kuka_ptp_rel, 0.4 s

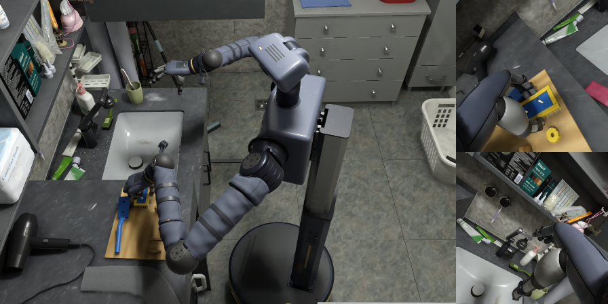R joints 62 54 -55 131 31 -69 57, 549 -150 1204, 48 13 -87, 84 22 50, 96, tips 15 -12 123, 21 106 124, 4 106 125, -13 107 122, -28 104 102. L joints 54 60 -59 128 40 -89 73, 490 251 1063, 1 -1 -100, -97 -24 0, 43, tips 16 -18 124, 24 -76 125, 6 -76 125, -10 -43 56, -22 -42 51. Torso joints 807. Base. Camera -105 980 2323, 22 -60 -77, -95 -30 -3

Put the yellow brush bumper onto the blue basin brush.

R: PTP_REL {A1 -0.02, A2 0.08, A3 0.04, A4 0.11, A5 0.01, A6 -0.01, A7 0.04}
L: PTP_REL {A1 0.14, A2 0.04, A3 0.10, A4 0.32, A5 -0.12, A6 -0.25, A7 0.12}
L: GRIP(47.2)
L: SET_thumb({thumb_x -0.7, thumb_y 18.8, thumb_z 3.3})
L: SET_index({index_x 0.4, index_y -10.5, index_z 0.8})
L: SET_middle({middle_x 0.4, middle_y -11.6, middle_z 1.9})
